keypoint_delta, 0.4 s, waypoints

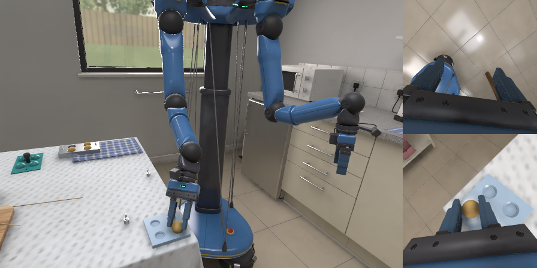R -49 490 558, -13 75 -65, -98 0 19, 33. L 514 370 747, 3 100 -8, -42 -6 -91, 94. Base. Camera 526, 2 34 94, 100 -5 0

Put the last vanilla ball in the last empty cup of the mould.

R500432500496501501505501500 B500500500
